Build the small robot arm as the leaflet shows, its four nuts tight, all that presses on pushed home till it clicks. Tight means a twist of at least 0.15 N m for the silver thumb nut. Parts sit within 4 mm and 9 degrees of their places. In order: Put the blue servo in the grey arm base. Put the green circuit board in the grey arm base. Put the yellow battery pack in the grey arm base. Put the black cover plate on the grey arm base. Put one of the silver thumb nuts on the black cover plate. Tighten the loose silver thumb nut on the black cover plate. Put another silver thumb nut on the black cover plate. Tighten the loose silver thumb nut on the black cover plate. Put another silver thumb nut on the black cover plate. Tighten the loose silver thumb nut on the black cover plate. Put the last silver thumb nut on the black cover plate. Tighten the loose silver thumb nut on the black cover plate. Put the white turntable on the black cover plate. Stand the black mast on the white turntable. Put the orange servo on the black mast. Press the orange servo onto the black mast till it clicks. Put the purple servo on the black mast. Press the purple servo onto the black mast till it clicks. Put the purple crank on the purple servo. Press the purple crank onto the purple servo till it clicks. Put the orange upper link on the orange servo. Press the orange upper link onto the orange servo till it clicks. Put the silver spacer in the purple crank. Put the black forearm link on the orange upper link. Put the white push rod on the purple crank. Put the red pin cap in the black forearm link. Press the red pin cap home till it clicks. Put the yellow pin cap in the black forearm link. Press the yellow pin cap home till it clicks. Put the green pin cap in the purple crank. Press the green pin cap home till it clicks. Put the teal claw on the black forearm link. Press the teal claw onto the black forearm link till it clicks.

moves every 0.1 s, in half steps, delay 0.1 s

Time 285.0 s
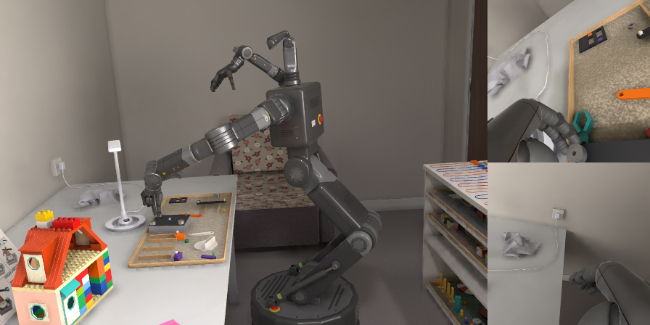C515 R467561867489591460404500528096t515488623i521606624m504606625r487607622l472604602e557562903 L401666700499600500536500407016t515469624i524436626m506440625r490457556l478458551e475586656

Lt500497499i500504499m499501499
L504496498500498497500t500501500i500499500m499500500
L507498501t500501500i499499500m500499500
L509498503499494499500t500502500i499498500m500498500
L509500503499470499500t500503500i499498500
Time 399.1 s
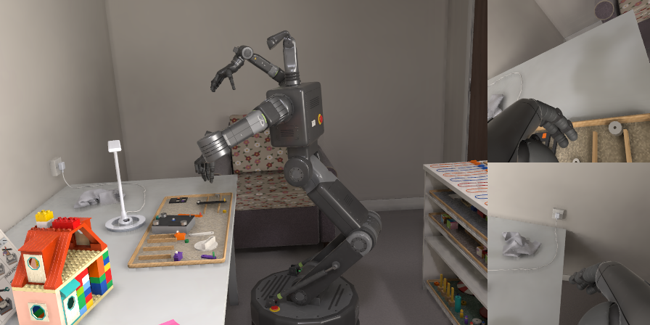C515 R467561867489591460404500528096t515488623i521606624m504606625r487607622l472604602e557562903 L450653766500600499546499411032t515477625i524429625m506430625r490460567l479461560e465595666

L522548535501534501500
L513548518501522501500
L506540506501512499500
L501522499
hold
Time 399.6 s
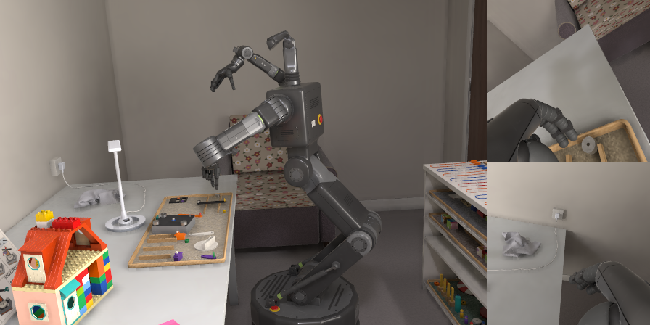C515 R467561867489591460404500528096t515488623i521606624m504606625r487607622l472604602e557562903 L455664774500600500522500403032t515477625i524429625m506430625r490460567l479461560e461600673

L501498499
hold
hold
L500512500
L500524500500500503500
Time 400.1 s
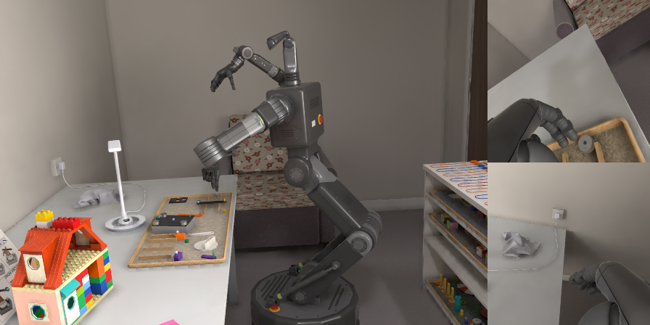C515 R467561867489591460404500528096t515488623i521606624m504606625r487607622l472604602e557562903 L455665774500600500522500402032t515477625i524429625m506430625r490460567l479461560e462601673

L500524500
L501518499
L501514499
L501514499
L500512500
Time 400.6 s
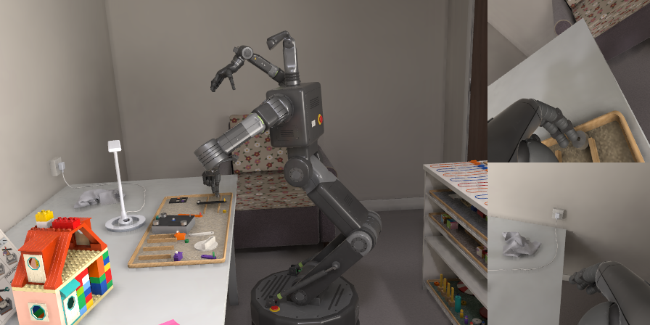C515 R467561867489591460404500528096t515488623i521606624m504606625r487607622l472604602e557562903 L455671774499600500522500402032t515477625i524429625m506430625r490460567l479461560e462603674

L500510500
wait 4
L501500499i500500501
L501502499
hold
L498502493
L495502482
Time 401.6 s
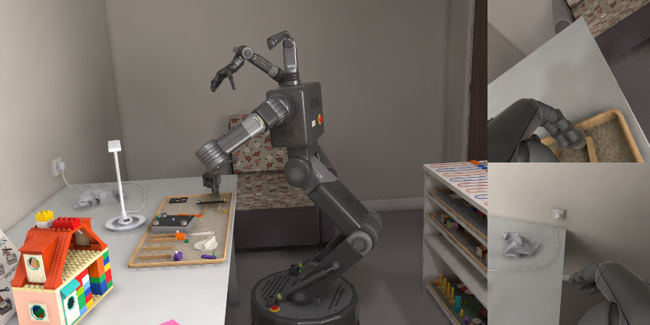C515 R467561867489591460404500528096t515488623i521606624m504606625r487607622l472604602e557562903 L455672774499600500522501402032t515477625i523430626m506430625r490460567l479461560e462604674

L492502473
L491502469
L489502471i500502499
L489502471i500503499
L492502476
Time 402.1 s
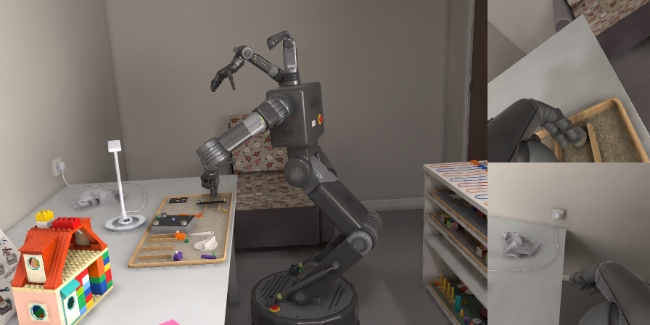C515 R468561867489591460404500528096t515488623i521606624m504606625r487607622l472604602e557562903 L454672770499600501522501402033t515477625i524427626m506430625r490460567l479461560e464601670

hold
Li499503500
hold
hold
L500502497
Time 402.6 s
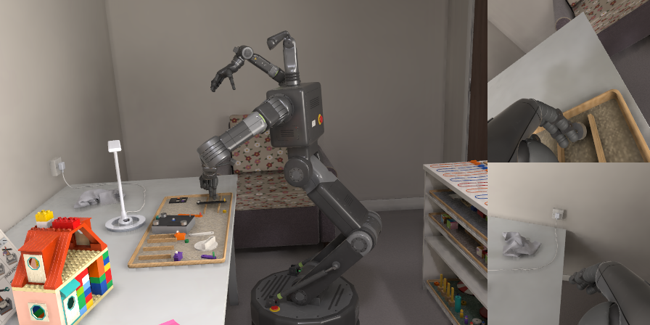C515 R468561867489591460404500528096t515488623i521606624m504606625r487607622l472604602e557562903 L452672766499600501522501402031t515477625i524432625m506430625r490460567l479461560e465600668

L500496500500500500500i500498500
L500488500i500497500
L501476499i500497500
L501470499
L501470499
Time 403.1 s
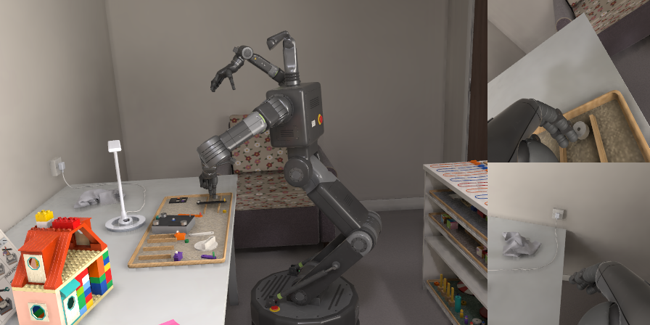C515 R467561867489591460404500528096t515488623i521606624m504606625r487607622l472604602e556562903 L452670766499600500522501402032t515477625i523430625m506430625r490460567l479461560e465599668

L501480499
hold
hold
hold
L499486501
L499476504499500499500
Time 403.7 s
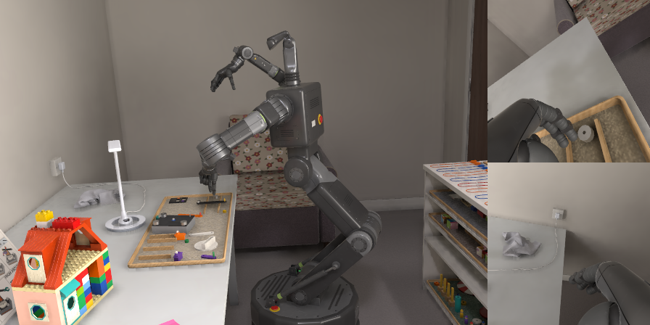C515 R467561867489591460404500528096t515488623i521606624m504606625r487607622l472604602e557562903 L452666766499600500522501402032t515477625i523429625m506430625r490460567l479461560e465597667

L502476513
L506488522
L508504518
L504516507
L501514499
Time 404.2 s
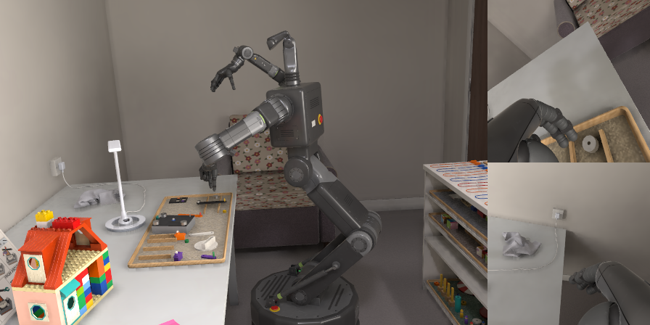C515 R467561867489591460404500528096t515488623i521606624m504606625r487607622l472604602e557562903 L453663769500600500522500402032t515477625i523429625m506430625r490460567l479461560e463598670

hold
hold
hold
L500512500
L501524499501500499500
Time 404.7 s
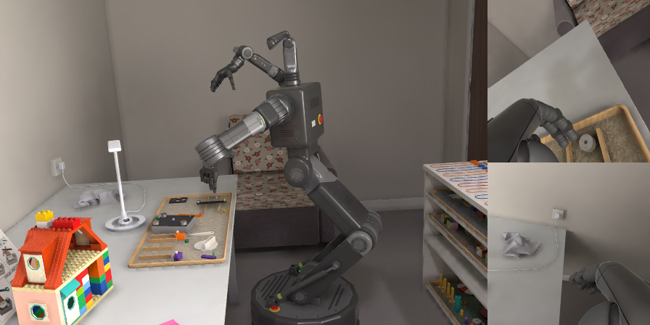C515 R467561867489591460404500528096t515488623i521606624m504606625r487607622l472604602e557562903 L453665769500600500522500402032t515477625i523429625m506430625r490460567l479461560e464599670

L503524500
L503516500
L500514500
L501514499
L501512499
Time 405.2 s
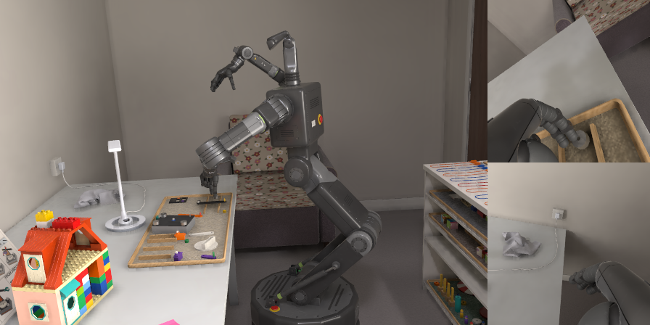C515 R467561867489591460404500528096t515488623i521606624m504606625r487607622l472604602e557562903 L453671769501600500522500402032t515477625i523429625m506430625r490460567l479461560e464601670

L501510499
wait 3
Li501500501
hold
L500502500
hold
L500502494
L498500484
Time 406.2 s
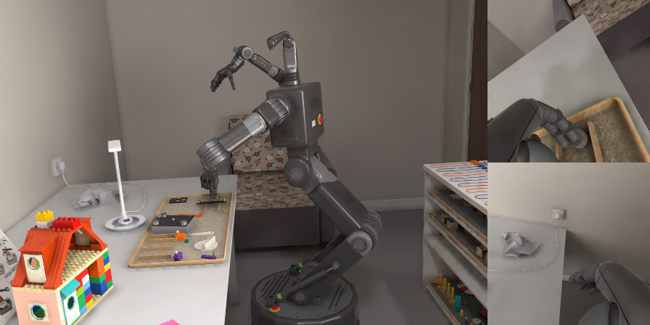C515 R467561867489591460404500528096t515488623i521606624m504606625r487607622l472604602e557562903 L453672769500600501522501402032t515477625i524431626m506430625r490460567l479461560e464602671

L495502476i500499500
L492502473
L492502476i499502499
Li499503499
Li499503499
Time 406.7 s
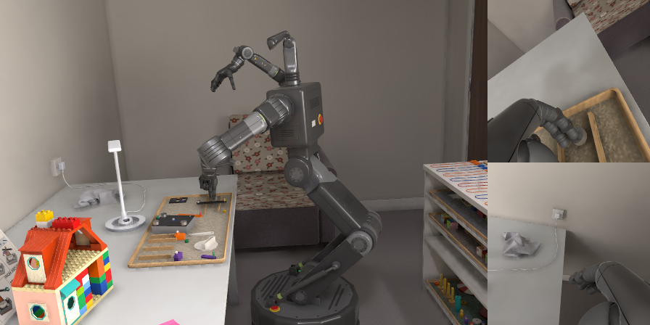C515 R468561867489591460404500528096t515488623i521606624m504606625r487607622l472604602e557562903 L452672765501600501522501402033t515477625i524427626m506430625r490460567l479461560e466600668

hold
Li500502500
Li500502500
hold
L500496500
L501488499
L501476499
L500468497i500499500
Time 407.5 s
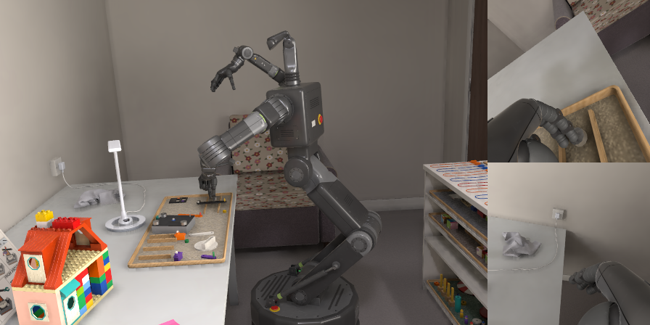C515 R467561867489591460404500528096t515488623i521606624m504606625r487607622l472604602e557562903 L452672764501600500522500402032t515477625i524431625m506430625r490460567l479461560e466599667

L500470500
L500480500
hold
hold
hold
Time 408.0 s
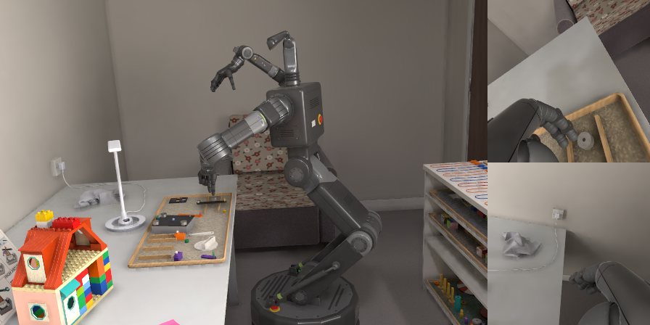C515 R467561867489591460404500528096t515488623i521606624m504606625r487607622l472604602e557562903 L452666764501600500522500402032t515477625i524430625m506430625r490460567l479461560e466597666

L503486506
L505476513499500501500
L506482528
L507498539
L505516530
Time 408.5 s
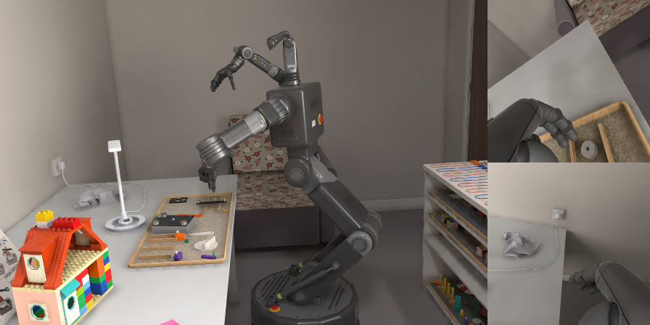C515 R467561867489591460404500528096t515488623i521606624m504606625r487607622l472604602e557562903 L452663767500600500522500402032t515477625i524430625m506430625r490460567l479461560e465597668

L502524513
L500518500
L501506499
hold
hold
hold
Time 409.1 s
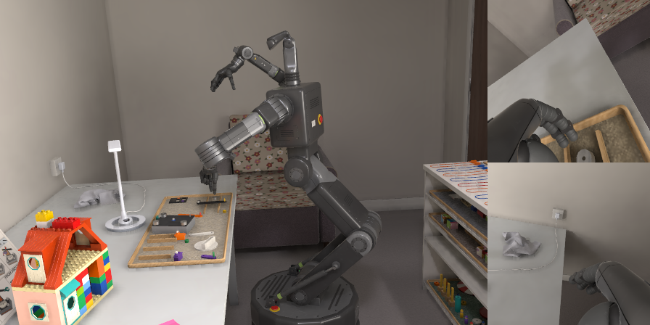C515 R467561867489591460404500528096t515488623i521606624m504606625r487607622l472604602e557562903 L453667771500600500522500402032t515477625i524430625m506430625r490460567l479461560e463601671

L501512499
L503522497
L503524497
L501518499
L500514500
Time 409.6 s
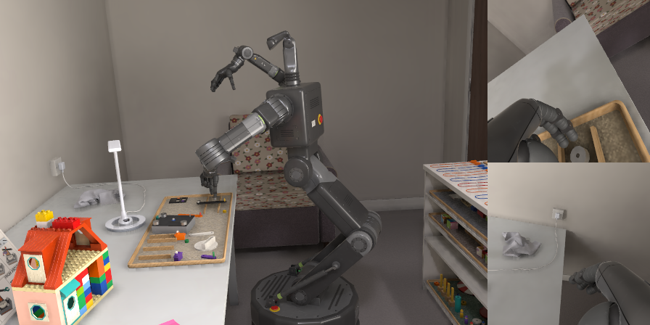C515 R467561867489591460404500528096t515488623i521606624m504606625r487607622l472604602e557562903 L453671771500600500522500402032t515477625i524430625m506430625r490460567l479461560e464602672

L500514500
L500512500
L500508500
L500504500
hold
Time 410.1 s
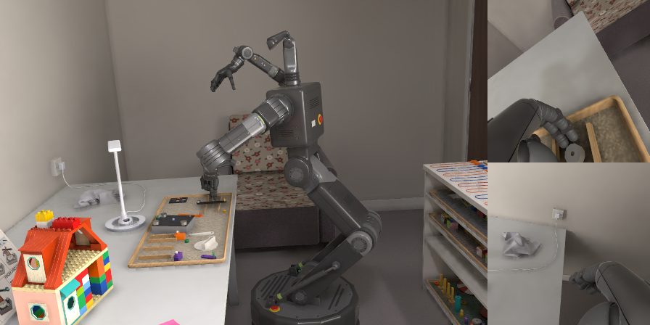C515 R467561867489591460404500528096t515488623i521606624m504606625r487607622l472604602e557562903 L453675771500600500522500402032t515477625i524430625m506430625r490460567l479461560e464604672

L501498499
Lt500496500i500502500m500503500
Lt500494500i500504500m500505500
Lt500494500i500504500m500505500
Lt500494500i500504500m500505500
Lt500495500i500504501m500505500
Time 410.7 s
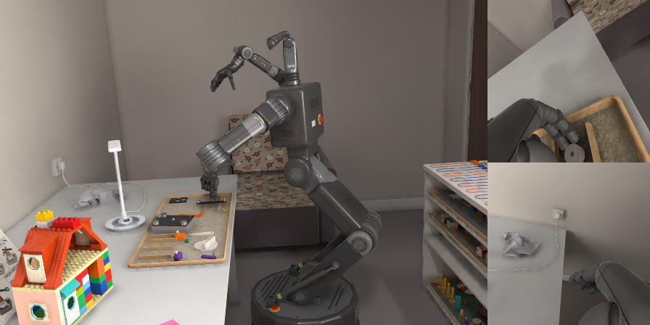C515 R467561867489591460404500528096t515488623i521606624m504606625r487607622l472604602e557562903 L453675771500600500522500402023t515472625i524433625m506434626r490460567l479461560e464604672

Lt500500499i500504500m500501499
Lt500497499i500501500m500502499
Lt500492498i500502499m500503499r500500499l500500499
Lt501487497i499503499m500505499r500500497l500500497
Lt501490498l501500497
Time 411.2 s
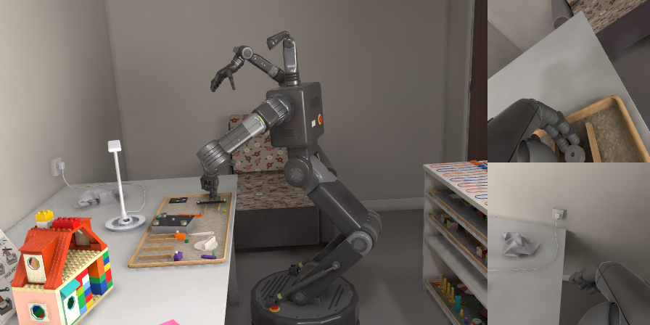C515 R467561867489591460404500528096t515488623i521606624m504606625r487607622l472604602e557562903 L453675771500600500522500402019t515470625i524436626m506436626r490460566l479461560e464604672

Li499504499r500500497
L500494500r500500497l501499497
L500488500r500500497
L500482500
L501478499r500500497l500500498
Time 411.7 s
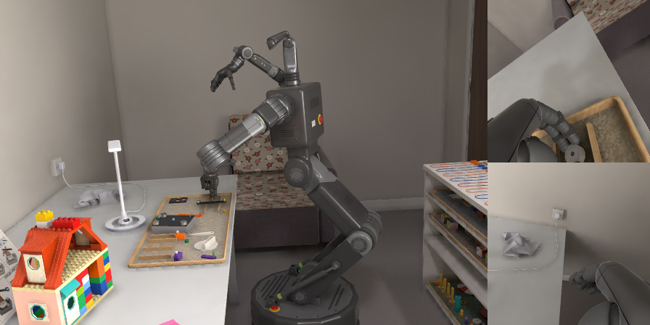C515 R467561867489591460404500528096t515488623i521606624m504606625r487607622l472604602e557562903 L453674771500600500522500402018t515469625i524436626m506436626r490460561l479460555e464604672

L501476499
L501476499
Lr500499498l500499498
hold
L500498500
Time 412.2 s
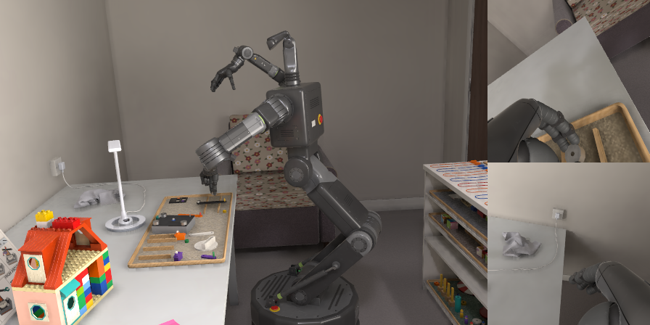C515 R467561867489591460404500528096t515488623i521606624m504606625r487607622l472604602e557562903 L453669771500600500522500402018t515469625i524436626m506436626r490460559l479460553e464602671

Lr499499499l500499499
hold
L500490494
L498476490r500498500
L495468473499498501500
L490468449497496500500
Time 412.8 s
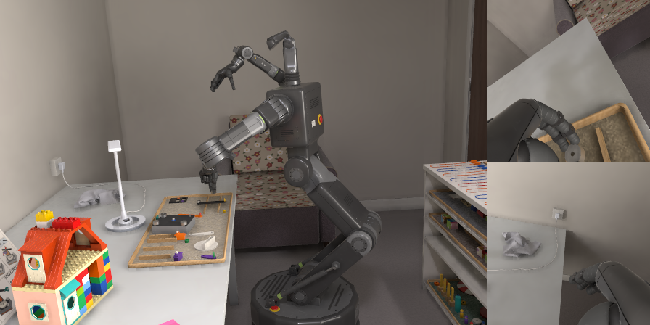C515 R467561867489591460404500528096t515488623i521606624m504606625r487607622l472604602e557562903 L453666769500600500522500402018t515469625i524436626m506436626r490458557l478458551e464600670

L484474424497496500500
L481478407497496500500
L479482400497496500500
L476480397496494502500
L475478399496494502500
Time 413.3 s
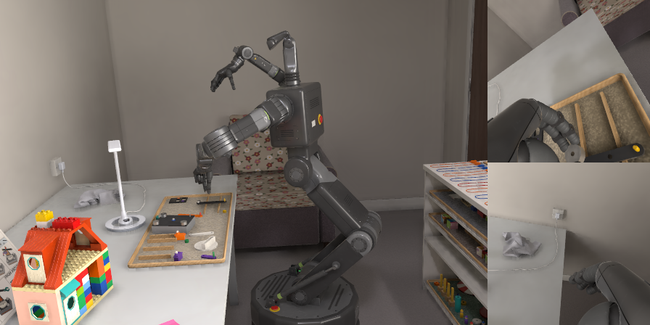C515 R467561867489591460404500528096t515488623i521606624m504606625r487607622l472604602e557562903 L448660748499600497526497403018t515469625i524436626m506436626r490457557l478458551e474588657

L474476400499494501500
L472474402500494503500
L471472400500492503500
L472470399500492503500
L474470400503494503500e560462477
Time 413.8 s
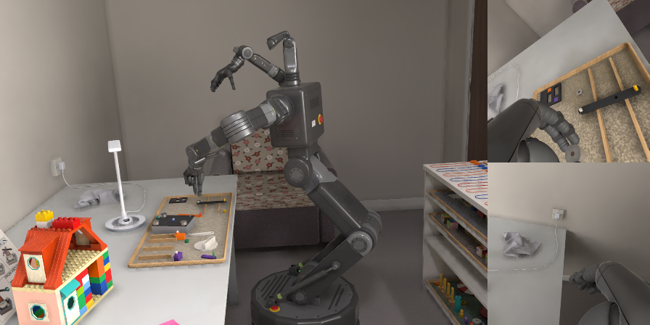C515 R467561867489591460404500528096t515488623i521606624m504606625r487607622l472604602e557562903 L440654722497600496532497405018t515469625i524436626m506436626r490457557l478458551e489574646

L476480400504494501500e556474482
L478494399506494500500
L484514410506494497500
L490534430507496496500
L496544458
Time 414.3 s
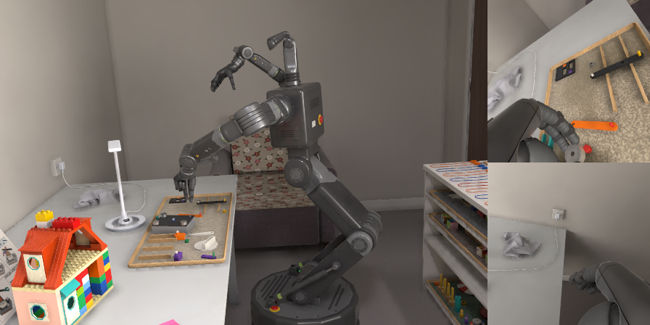C515 R468560867488591460404500528096t515488623i521606624m504606625r487607622l472604602e556562903 L435652699497600500537501407018t515469625i524436626m506436626r490457557l478458551e502568642

L498542482503500497500
L498530496
hold
L501502501
hold
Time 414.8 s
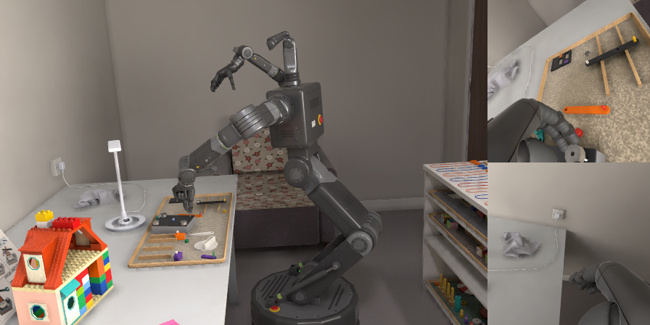C515 R467560867489591460404500528096t515488623i521606624m504606625r487607622l472604602e556562903 L434660694499600503537503407018t515469625i524436626m506436626r490457557l478458551e499570642

hold
L500502503497500500500
L499508504496500499500
L499510504496500499500
L499508504496500499500
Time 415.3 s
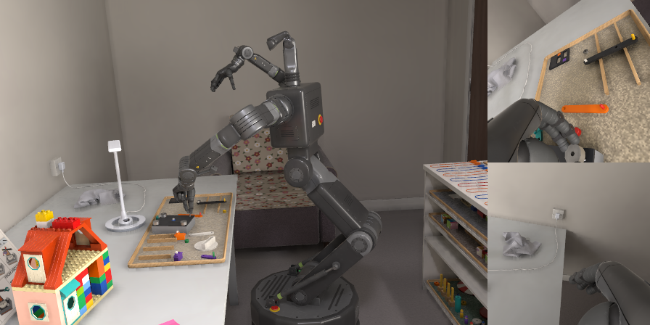C515 R468560867489591460404500528096t515488623i521606624m504606625r487607622l472604602e556562903 L435662694500600501537501407018t515469625i524436626m506436626r490457557l478458551e498570642

hold
L500500503
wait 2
L501500501
L501502501
L501504501
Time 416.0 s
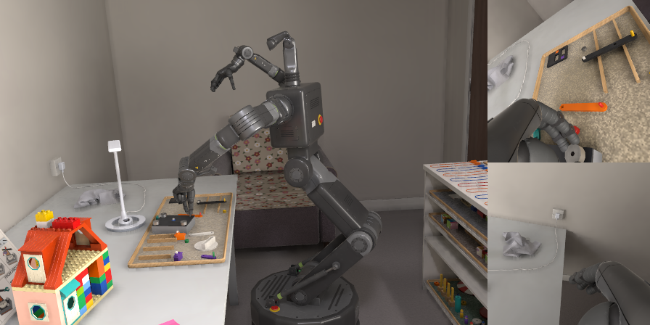C515 R467560867489591460404500528096t515488623i521606624m504606625r487607622l472604602e556562903 L434663694500600500537500407018t515469625i524436626m506436626r490457557l478458551e497571643

L501504501
hold
L500502503t502491498i499505499m500506498
L499504501t502490497i499506498m500506497r500500499
Lt502488497m500507497
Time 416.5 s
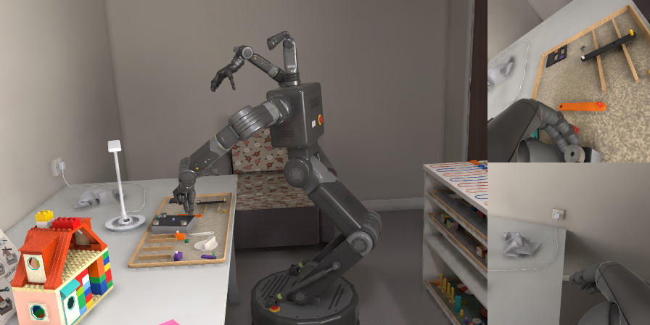C515 R468560867489591460404500528096t515488623i521606624m504606625r487607622l472604602e556562903 L435664694500600500537500407018t515469625i523436626m506437626r490457557l478458551e497571643

L501504501
L501504501m499506498
L501504501
L500504503t501487496m500505498
L500502503
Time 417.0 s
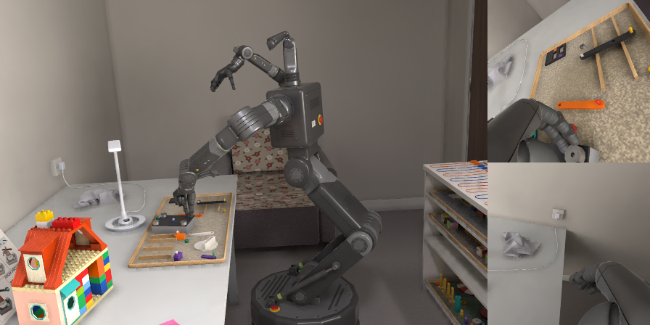C515 R467560867489591460404500528096t515488623i521606624m504606625r487607622l472604602e556562903 L435665694500600500537500407017t516470625i523437625m506437625r490457556l478458551e496572643

Lt501488497
Lt501487497
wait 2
L501500501500536500500t501486496
L501500501500570500500m500505498
L500500503501588499500t501486496m500506498
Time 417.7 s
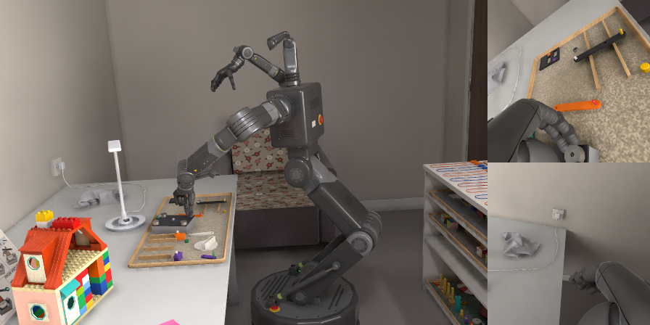C515 R468560867488591460404500528096t515488623i521606624m504606625r487607622l472604602e556562903 L435665694500600499523500403017t515469625i523437625m506437625r490457556l478458551e495572643

L500500503501590499500i499506498
L502500504500592500500
L502500504500592500500
L502500504500590500500
L503500503500590500500e444520538
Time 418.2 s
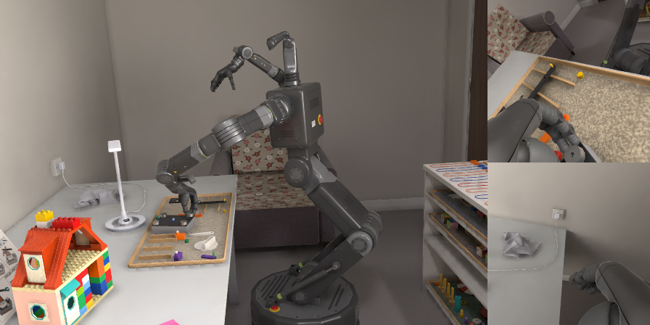C515 R467560867489591460404500528096t515488623i521606624m504606625r487607622l472604602e556562903 L434665694500600500447500415017t515470625i523437625m506437625r490457556l478458551e482580650

L503500503499590499500
L501500501499590499500
L501500501499590499500
L503500503500590500500
L503500503500590500500
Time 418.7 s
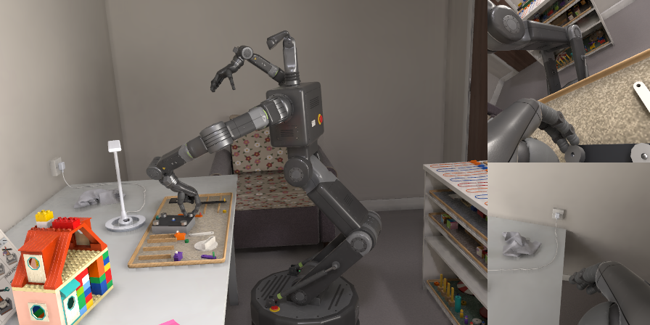C515 R467561867489591460404500528096t515488623i521606624m504606625r487607622l472604602e557562903 L434665694500600500403500476017t516470625i523437625m506437625r490457556l478458551e470585659

L501500501499584499500e475500523
L501500501499556499500
hold
L503500500
hold
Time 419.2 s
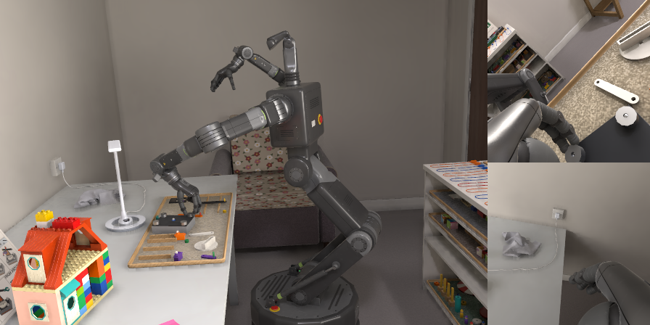C515 R467561867489591460404500528096t515488623i521606624m504606625r487607622l472604602e557562903 L434665694500600500403500524017t516470625i523437625m506438625r490457556l478458551e466585663

hold
Lt500493498i500503499m500502499
Lt501500500i500500501m500501500
Lt500501500i500499500m500499500
L503500500499494501500t500501500i500498500m500498500
L503500500499464501500t500501500i500497500m500497500
L500498500500432500500t500502500i500497500m500497500
L501498499500416500500t499508499i500493500m500493500r500502503l500501503
L501498499500412500500t499507499i500495500r500503504
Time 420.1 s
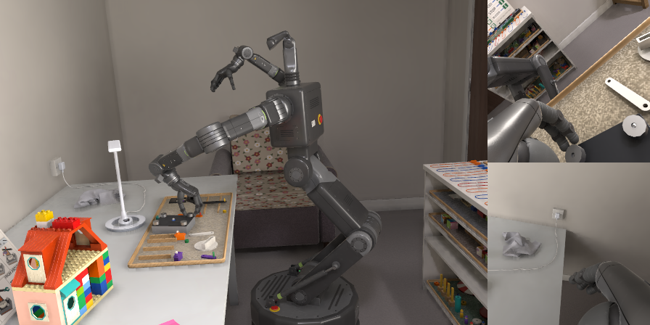C515 R467561867489591460404500528096t515488623i521606624m504606625r487607622l472604602e557562903 L435666695500600500400500500024t516473625i524433625m506434625r490457556l478458551e467585662

L501496499500412500500t499504499i500497500r500502506l501502506
L500496500501412501500t499500500
L501498501501412501500l500500503
L501498501501412501500t500499500r500500502l500500502
L501498499500412500500r500500502l500500502
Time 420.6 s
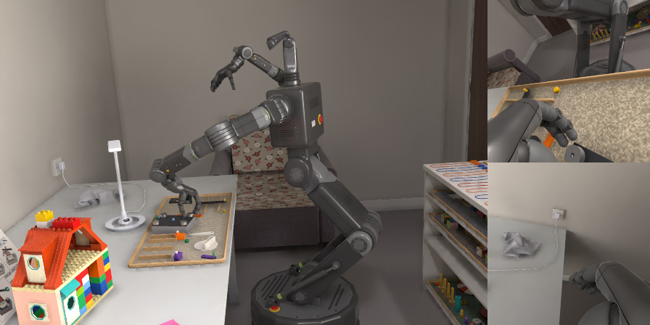C515 R467561867489591460404500528096t515488623i521606624m504606625r487607622l472604602e557562903 L434666694500600499429500430035t515479624i524429625m506428625r490460563l479461557e476583654

L501496499500412500500r500500502
L501496501501412501500r500500502
L501498501501412501500
L501498501501412501500
L501498501499418501500e546474481
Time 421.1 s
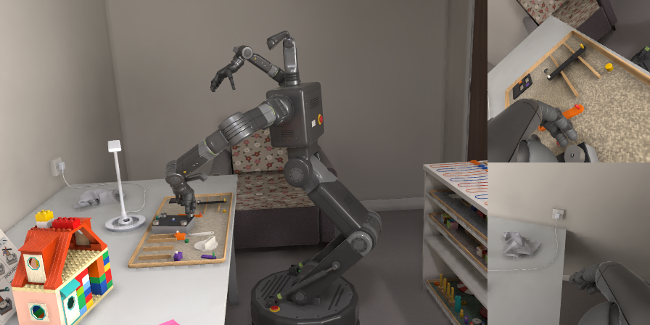C515 R467560867489591460404500528096t515488623i521606624m504606625r487607622l472604602e557562903 L434666694501600500500500400034t515478624i524429625m506428625r490460566l478461559e489575646

L503498503499448501500
L502498504501480501500t500498500i500502500m500503500
L501500501t500495500i500504500m500505500
Lm500505500
Lt500496500i500504500m500505500
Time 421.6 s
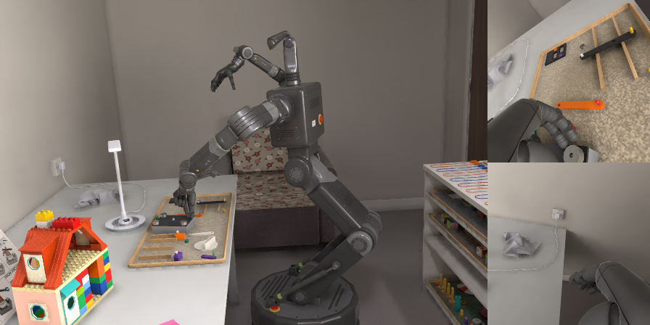C515 R468560867489591460404500528096t515488623i521606624m504606625r487607622l472604602e557562903 L435666694500600500538500408030t515476624i524431625m506431625r490460566l478461559e496572643

L501498501500508500500t500496500i500504500m500505500
L501498501500536500500t500496500i500504500m500505500
L500498500500568500500t500496500i500504500m499500500
L499498501500586500500t500501500i500504500m500500499
L499498501500588500500i500504500
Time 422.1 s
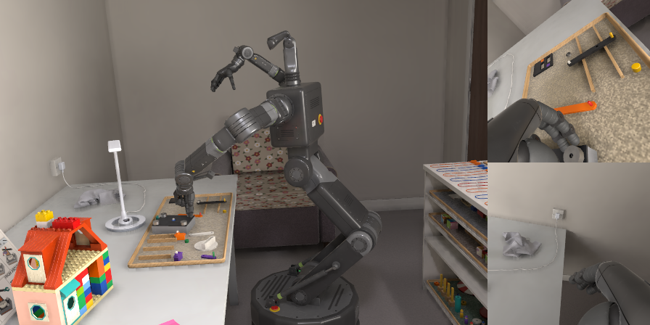C515 R468560867488591460404500528096t515488623i521606624m504606625r487607622l472604602e557562903 L435666694500600500515500401020t516471625i524437625m506436626r490460566l478461559e492574644

L500498503500588500500t500495499i500501500m500504499
L500498500500588500500t500488497i499502499m500506499r500500498l501500498
L499498501499590501500t501485496i499504498m500507498r500500497
L500498503497590500500t500486496i499505498r500500497l501500497
L500498503499590499500t499487496r500500497e450518538
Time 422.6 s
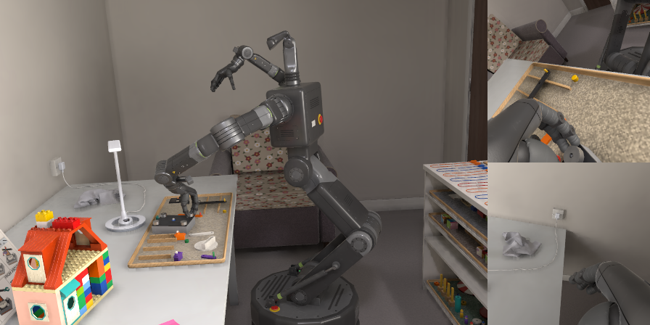C515 R467560867489591460404500528096t515488623i521606624m504606625r487607622l472604602e557562903 L435666694500600501441500420018t517470624i524438625m506437625r490460564l479461558e479581652

L500498503499590499500m500507498r500500497l500500498
L502498504500588500500r500500497l500500498
L502498504499588501500
L502498504499588501500t498487497r500499497l500499498
L502498504499584501500e475500523
